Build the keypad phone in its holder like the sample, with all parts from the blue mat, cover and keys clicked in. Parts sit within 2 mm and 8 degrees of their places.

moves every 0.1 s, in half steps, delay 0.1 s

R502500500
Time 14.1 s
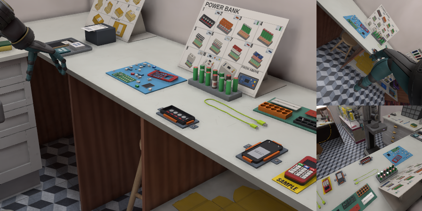C526 R417610531500600500581500558081t513490603i518589604m503590605e338542560

B501498500
B504493501
R502500500 B508486501
B513479502
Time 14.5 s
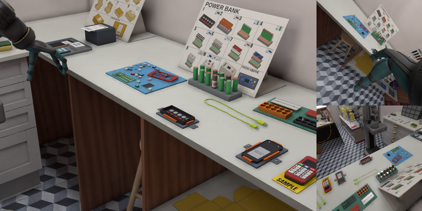C526 R418610531500600500581500558081t513490603i518589604m503590605e340542560

B517472502
B521465503
B524459503
B527453504
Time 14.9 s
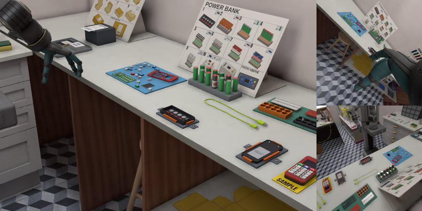C526 R431610526500600500581500559081t513490603i518589604m503590605e351542555

B530448504
B533444505
B536441505
B537438505
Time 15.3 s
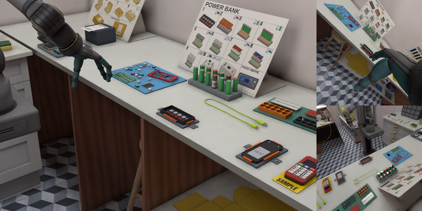C526 R454610517500600500580500560081t513490603i518589604m503590605e372542546

B538435505
B539434505
B540434505
B539435505
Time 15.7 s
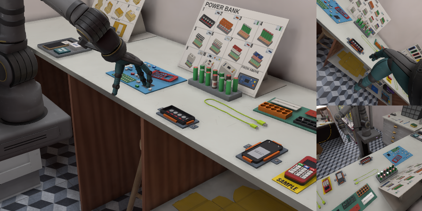C526 R483610507500600500579500561081t513490603i518589604m503590605e400542535

B538436506
B536438505
B535441505
B533445504
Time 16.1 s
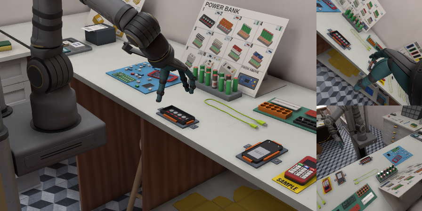C526 R511611497500600500578500562081t513490603i518589604m503590605e428542524

B530449504
B527454504
B524460504
B520467503
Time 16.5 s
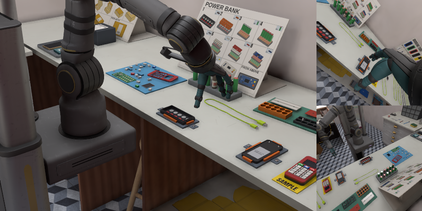C526 R533611490500600500578500563081t513490603i518589604m503590605e451542515

B516473502
B512480501
B507487501
hold
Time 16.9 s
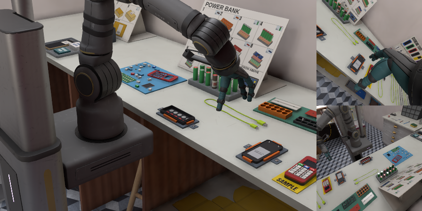C526 R545611487500600500577500563081t513490603i518589604m503590605e464542511

hold
hold
hold
hold
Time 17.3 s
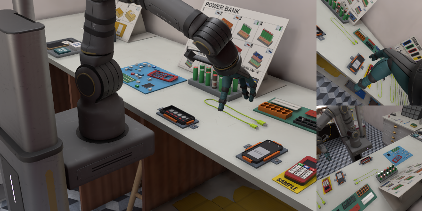C526 R545610487500600500577500563081t513490603i518589604m503590605e465542510

R502500511500498500500t500502501i500498501m500497500
R500500524500496500500t500508501i500492501m500492500
R500500549502492502500t500511501i500489501m500488500
R499500575502490502500t500512500i500488500m500488500
R499500603504484503500t500511500i500489500m500488500
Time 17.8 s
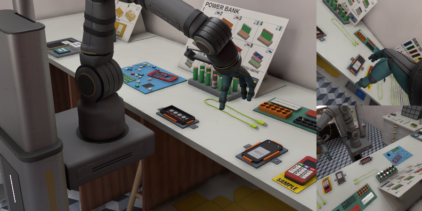C526 R545611489500600500576500565072t513497605i518581606m503582605e464542511

R499500626504480503500i500495500m500493500
R497498639504478503500t500506500i500497500m500497500
R493498647503478505500t500503500m500498500
R489500648503478505500m500499500
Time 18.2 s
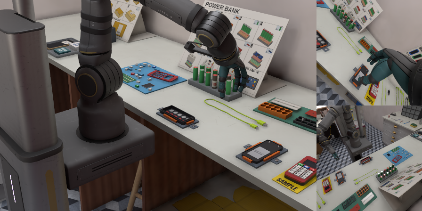C526 R545610507499600502570500571051t513508605i518572606m503571605e461541515

R487500648503478505500t500507500i500496500m500497500
R483500649505476505500t500502500m500497500
R479500649505476505500t500504500
R475500650505476505500t500499500
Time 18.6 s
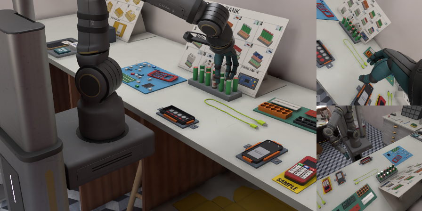C526 R543610529496600503561500579044t513512605i518568605m504569605e457541517

R469500649503476505500
R465500648504478503500
R459500647503478505500t500499500
R455500649503478505500
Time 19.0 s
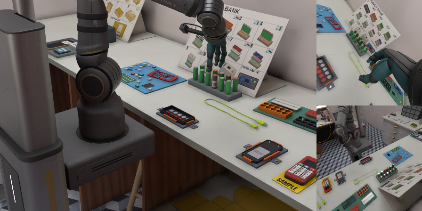C526 R538610553493600503550501586043t513512605i518568605m504568605e457541518

R449500648503476505500
R443500647503476505500
R439500646503476505500
R433502647503478505500
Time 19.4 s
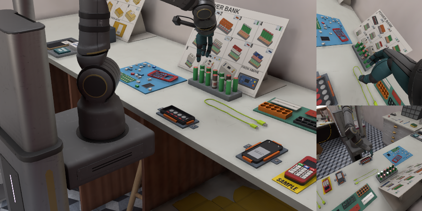C526 R531611575490599503539501592044t513511605i518568605m504568605e459542519

R428508648503478505500
R424520647503478505500
R422532647503476505500e579516524
R418544646503476505500
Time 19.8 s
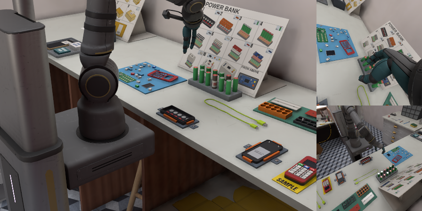C526 R520612598487599503528501596044t513511605i518567605m504568605e466542521

R419552644503478505500
R423556633503480505500
R432556614503482505500
R449550587
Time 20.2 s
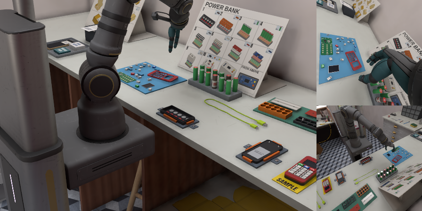C526 R507619620484599501516501599044t513511605i518567605m504568605e479546528

R466538559502492502500
R482524533502496500500
hold
hold
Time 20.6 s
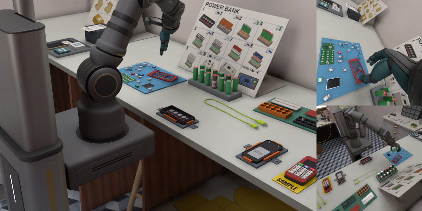C526 R500626632482598501510501599044t513511605i518567605m504568605e485551536

hold
R500500498
hold
hold
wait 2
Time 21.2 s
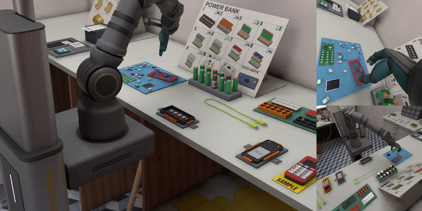C526 R500626633483598502510500600044t513511605i518567605m504568605e486551536

hold
R502498498
hold
hold
R502498498
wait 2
R491506503500506500500
R479514505498514498500
R453528512497528493500
R428538516496542489500
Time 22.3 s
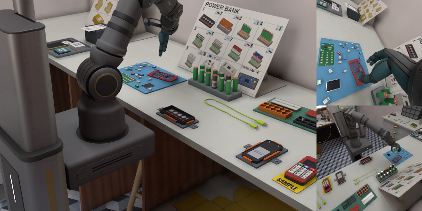C526 R499627633483599502512500599044t513511605i518567605m504568605e485551536

R411542521496554487500
R401540524498558488500e387490544
R396540525498562488500e386502548
R389544530496566487500e387518558
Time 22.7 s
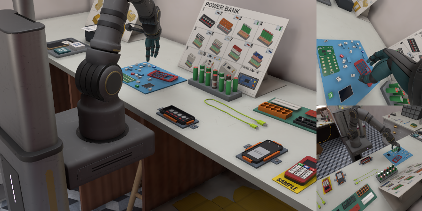C526 R487634636489599502536502593044t513511605i518567605m503568605e471549542

R387550532494570485500e387534566
R397550531494566485500
R417546524496554485500
R445538515498536489500
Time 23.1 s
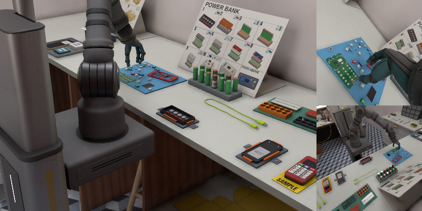C526 R470641640495600501566502575044t513511605i518567605m503568605e455552551

R468528507499520494500
hold
hold
R500502500
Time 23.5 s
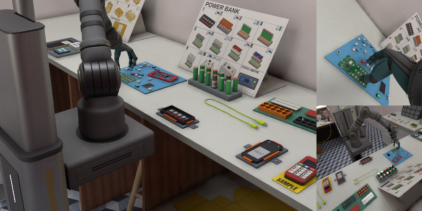C526 R463647642500600500577500564044t513511605i518567605m503568605e448557557

hold
hold
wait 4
R505522497
R507540493
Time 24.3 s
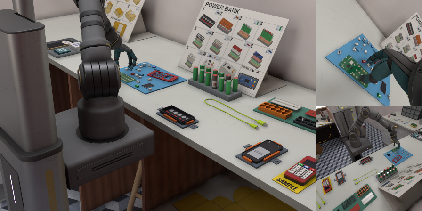C526 R463647642500600500577500563044t513511605i518567605m504568605e448557557

R507546493
R505532497
R502518498
hold
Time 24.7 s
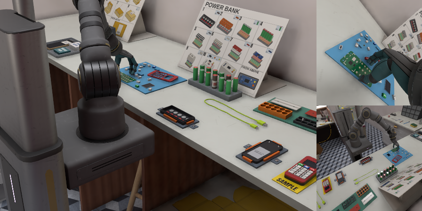C526 R463653642500600500577500563044t513511605i518567605m504568605e447559559

R502502498
hold
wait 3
R502502500498500500500
R500506500
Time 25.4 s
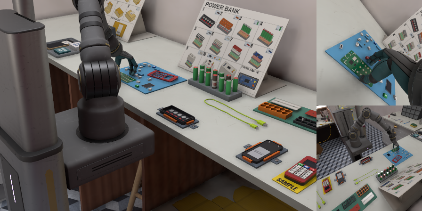C526 R464654641500600500577500563044t513511605i518567605m504568605e446560559

R500510500
R500512498
R502512498
R502512498
